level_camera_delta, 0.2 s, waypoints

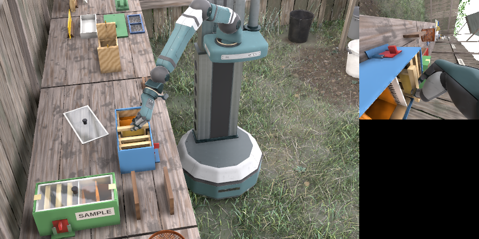R -205 1080 1327, -68 72 -12, 17 -1 -99, 3, tips 15 34 124, 16 59 125, 7 45 62. Base. Camera 1222, -1 62 79, 100 1 0

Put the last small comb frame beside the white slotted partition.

R500501500500500500497t501513496i502487496m500500500
